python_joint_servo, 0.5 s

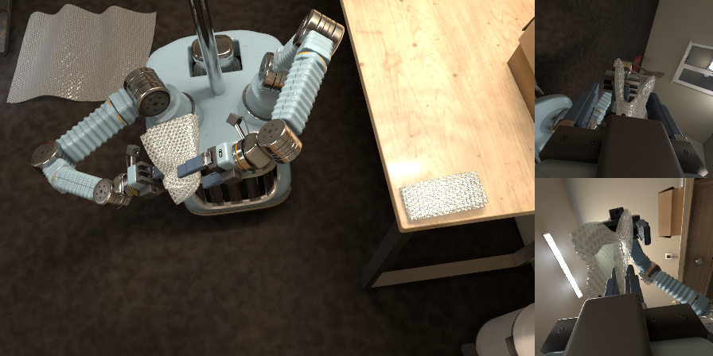R joints 64 80 106 121 24 30 -2, 432 -87 898, 1 86 51, 0 51 -86, 9. L joints -10 17 16 82 34 67 16, 477 -48 921, 0 -87 -50, 0 -50 87, 77. Torso joints 241. Camera 950 89 1930, -40 2 -91, 14 99 -4
right.servo_j([1.114, 1.389, 1.843, 2.105, 0.423, 0.525, -0.039])
right.gripper.move(0.009)
left.servo_j([-0.183, 0.292, 0.283, 1.423, 0.590, 1.175, 0.279])
left.gripper.move(0.077)
torso.move(0.241)

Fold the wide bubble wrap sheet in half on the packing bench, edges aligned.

right.servo_j([1.114, 1.390, 1.843, 2.105, 0.423, 0.525, -0.039])
right.gripper.move(0.005)
left.servo_j([-0.196, 0.147, 0.305, 1.598, 0.628, 1.124, 0.291])
left.gripper.move(0.094)
